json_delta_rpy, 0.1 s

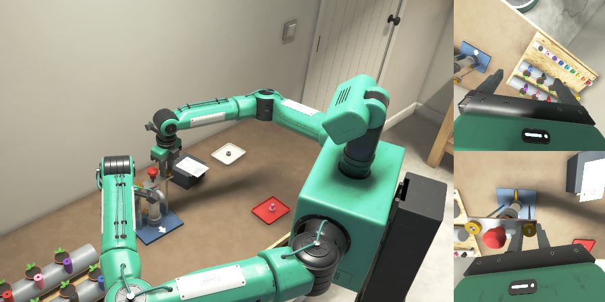R 672 -147 231, 0 0 -100, -18 -98 0, 28. L 585 241 351, 0 0 -100, 0 100 0, 110. Base. Camera 14 989 1346, 28 -74 -61, -91 -41 7

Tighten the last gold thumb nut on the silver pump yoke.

{"right": {"position": {"x": -0.5, "y": -0.1, "z": -0.1}, "rotation": {"roll": -0.3, "pitch": 0.0, "yaw": -12.0}, "grip": 0.00}}
